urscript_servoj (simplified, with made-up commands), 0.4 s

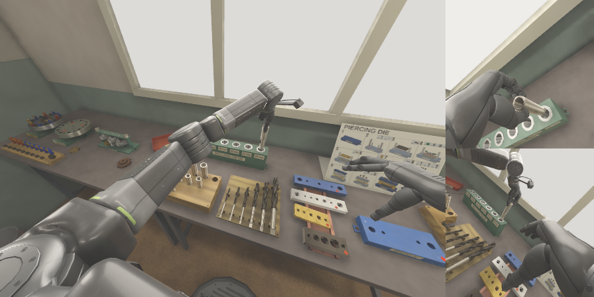R joints 90 85 -78 136 -101 42 -149, 387 -209 313, 24 29 -93, 81 46 36, 96, tips 15 -12 123, 21 106 124, 4 106 125, -13 107 122, -28 104 102. L joints 82 4 -59 47 38 -76 40, 692 57 244, 1 0 -100, -100 -5 -1, 22, tips 15 -28 124, 23 -64 126, 7 -66 125, -10 -43 56, -22 -42 51. Torso joints 373. Base. Head 21 41. Camera 73 29 626, 70 28 -66, 36 -93 0
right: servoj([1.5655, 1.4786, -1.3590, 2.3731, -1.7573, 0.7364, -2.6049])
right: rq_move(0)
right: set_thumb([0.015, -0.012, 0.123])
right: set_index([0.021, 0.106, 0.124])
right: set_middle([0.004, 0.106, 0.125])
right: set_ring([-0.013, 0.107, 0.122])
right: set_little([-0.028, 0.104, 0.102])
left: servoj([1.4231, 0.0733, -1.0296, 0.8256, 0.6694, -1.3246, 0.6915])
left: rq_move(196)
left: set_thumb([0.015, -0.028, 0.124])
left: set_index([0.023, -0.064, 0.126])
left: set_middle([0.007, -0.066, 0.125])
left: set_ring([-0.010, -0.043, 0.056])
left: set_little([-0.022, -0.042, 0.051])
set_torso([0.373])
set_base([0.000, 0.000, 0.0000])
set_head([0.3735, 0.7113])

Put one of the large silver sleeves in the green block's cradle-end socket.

left: servoj([1.3992, 0.0844, -1.0330, 0.8501, 0.6584, -1.3181, 0.7045])
left: rq_move(236)
left: set_thumb([0.016, -0.046, 0.118])
left: set_index([0.022, -0.055, 0.122])
left: set_middle([0.006, -0.057, 0.121])
left: set_little([-0.021, -0.042, 0.051])
set_base([0.000, 0.000, 0.0004])
set_head([0.3752, 0.7110])
